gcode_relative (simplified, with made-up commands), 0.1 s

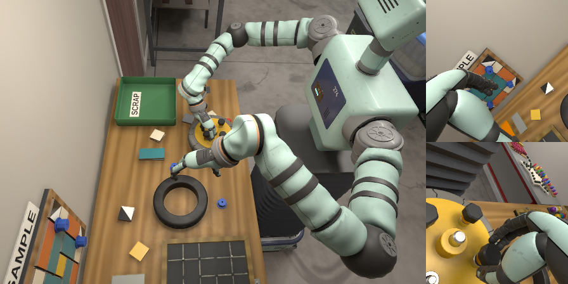R 424 -56 1010, 0 -2 -100, -55 84 -1, 32, tips 12 17 104, 20 62 105, 5 62 105. L 488 278 1310, 0 0 -100, -100 0 0, 81, tips 13 10 103, 20 -89 104, 5 -89 105. Base. Camera 523 581 1898, -11 -55 -83, -99 7 9

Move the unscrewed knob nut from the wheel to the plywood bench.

T1 G91 G1 X-0.1 Y-0.7 Z-0.1 A-0.1 B-0.2 C-12.1 S32.8
